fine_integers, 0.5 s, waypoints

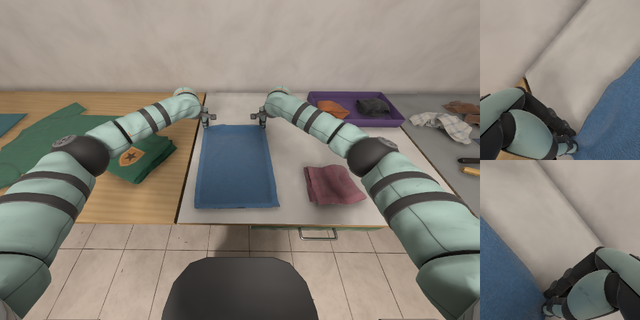R 692 -98 850, 0 0 -100, 100 10 0, 0, tips 12 31 105, 19 43 106, 3 42 106. L 686 148 850, 0 0 -100, -100 4 0, 0, tips 13 -33 105, 18 -44 106, 3 -41 105. Base. Head 0 45. Camera 157 0 1328, 58 0 -81, 0 -100 0
69154,-9839,84979,-21061,-23264,47,0,1231,3100,10545,1862,4284,10576,290,4187,10564,68559,14782,85027,21752,-22656,-28,0,1321,-3255,10528,1834,-4389,10605,339,-4095,10517,0,0,0,-13,7868

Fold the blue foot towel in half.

70781,-9756,84993,-21077,-23274,17,0,1893,7445,7689,1314,1286,8599,493,2725,9672,70147,14796,85042,21763,-22675,-4,43,1949,-7463,7684,1421,-1402,8802,429,-2656,9569,-3,12,1,-24,7875
